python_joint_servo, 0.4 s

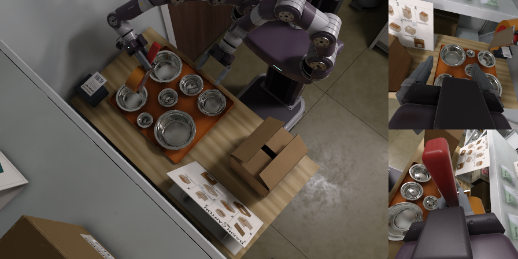R joints 36 53 8 58 -133 -94 7, 521 -323 1196, 11 82 -56, 78 28 57, 26. L joints -66 10 36 105 87 -50 -36, 386 -113 1185, 84 0 -54, -1 -100 -1, 94. Torso joints 859. Base. Camera 864 403 2649, -17 -26 -95, -69 72 -7
right.servo_j([0.627, 0.925, 0.146, 1.005, -2.321, -1.643, 0.130])
right.gripper.move(0.026)
left.servo_j([-1.145, 0.167, 0.636, 1.825, 1.514, -0.876, -0.624])
left.gripper.move(0.094)
torso.move(0.859)
base.move(0.000, 0.000, 0.000)

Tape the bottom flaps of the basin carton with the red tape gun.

right.servo_j([0.570, 0.880, 0.145, 1.074, -2.094, -1.681, 0.369])
right.gripper.move(0.000)
left.servo_j([-1.146, 0.167, 0.636, 1.826, 1.514, -0.877, -0.623])
